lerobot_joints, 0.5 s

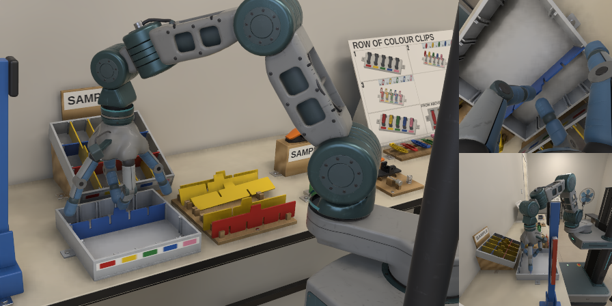R joints -31 -11 26 93 0 62 42, 512 362 74, 0 0 -100, 100 0 0, 7, tips 0 -12 157, 98 0 156, 0 13 157, -98 0 156. Torso joints 510. Camera -513 776 636, 78 -50 -39, -52 -85 5
{"j1.pos": -31.1, "j2.pos": -10.6, "j3.pos": 26.0, "j4.pos": 92.6, "j5.pos": -0.1, "j6.pos": 61.7, "j7.pos": 42.0, "grip.pos": 4, "thumb_x.pos": 0.0, "thumb_y.pos": -12.5, "thumb_z.pos": 157.0, "index_x.pos": 98.0, "index_y.pos": 0.0, "index_z.pos": 155.6, "middle_x.pos": 0.0, "middle_y.pos": 13.1, "middle_z.pos": 157.3, "ring_x.pos": -98.2, "ring_y.pos": 0.0, "ring_z.pos": 155.6, "t1.pos": 509.9}

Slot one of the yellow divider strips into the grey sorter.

{"j1.pos": -27.0, "j2.pos": -11.3, "j3.pos": 12.8, "j4.pos": 105.9, "j5.pos": 0.0, "j6.pos": 61.7, "j7.pos": 38.6, "grip.pos": 6, "thumb_x.pos": 0.0, "thumb_y.pos": -13.3, "thumb_z.pos": 157.0, "index_x.pos": 123.2, "index_y.pos": 0.0, "index_z.pos": 138.8, "middle_x.pos": 0.0, "middle_y.pos": 14.1, "middle_z.pos": 157.3, "ring_x.pos": -123.0, "ring_y.pos": 0.0, "ring_z.pos": 139.0, "t1.pos": 509.9}
